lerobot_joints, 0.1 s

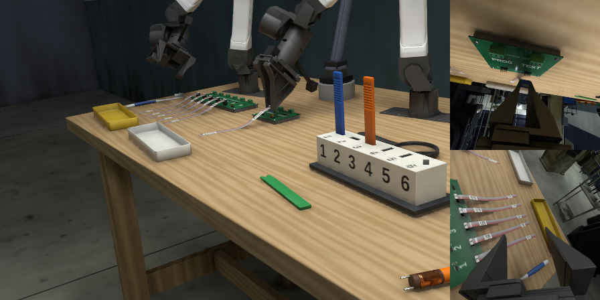R joints -57 -9 137 50 33 46, 295 -366 119, 71 44 -55, 70 -38 60, 75. L joints 63 2 128 20 125 45, 278 28 39, 69 -11 -72, 15 99 0, 16. Camera 1161 946 334, -59 -75 -30, -76 64 -10
{"right_j1.pos": -56.8, "right_j2.pos": -8.7, "right_j3.pos": 137.1, "right_j4.pos": 49.6, "right_j5.pos": 33.2, "right_j6.pos": 46.3, "right_grip.pos": 100, "left_j1.pos": 63.0, "left_j2.pos": 1.8, "left_j3.pos": 128.4, "left_j4.pos": 20.0, "left_j5.pos": 124.5, "left_j6.pos": 44.8, "left_grip.pos": 22}

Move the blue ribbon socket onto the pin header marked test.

{"right_j1.pos": -56.8, "right_j2.pos": -8.7, "right_j3.pos": 137.1, "right_j4.pos": 49.6, "right_j5.pos": 33.2, "right_j6.pos": 46.3, "right_grip.pos": 100, "left_j1.pos": 63.3, "left_j2.pos": 1.8, "left_j3.pos": 129.1, "left_j4.pos": 19.1, "left_j5.pos": 125.4, "left_j6.pos": 44.8, "left_grip.pos": 8}
